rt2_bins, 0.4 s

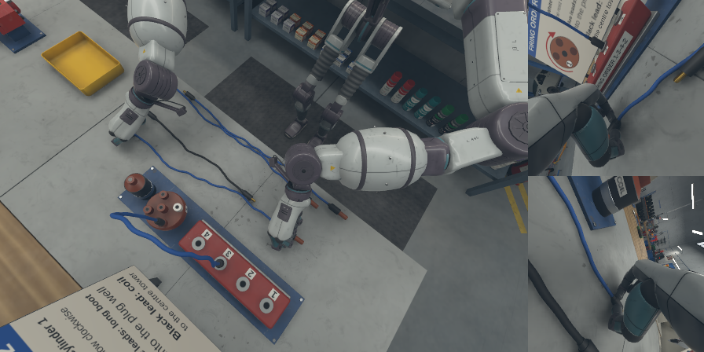R 940 -333 6, 9 -58 -81, 99 15 0, 2, tips 24 41 133, 27 73 135, 9 55 80. L 854 296 13, -5 47 -88, -99 -11 -1, 5, tips 24 -40 133, 27 -75 135, 9 -55 79. Base. Camera 994 231 719, -31 -16 -94, -64 77 8

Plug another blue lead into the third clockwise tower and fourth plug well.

0 128 128 131 128 128 128 255 128 122 131 127 132 130 128 129 126 129 116 146 72 120 129 255 128 127 127 128 130 127 128 128 128 128 128 128
